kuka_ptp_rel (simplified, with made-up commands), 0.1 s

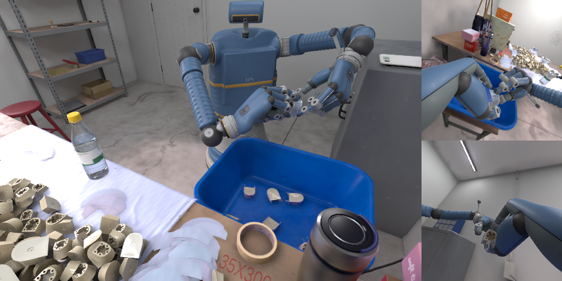R joints 106 19 22 53 83 -94 -114, 806 -103 962, -2 97 -24, 15 24 96, 24, tips 27 41 198, 27 111 200, 11 71 102, -19 68 90. L joints 107 26 80 71 129 41 -142, 814 -68 970, -26 -72 -64, -96 26 9, 45, tips 26 -25 198, 26 -123 199, 11 -70 120, -18 -65 106. Torso joints 9. Camera 1487 -542 1334, -81 16 -56, 21 98 -4

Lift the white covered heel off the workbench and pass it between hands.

R: GRIP(8.9)
L: GRIP(39.8)
L: SET_thumb({thumb_x 0.0, thumb_y -1.1, thumb_z 0.0})
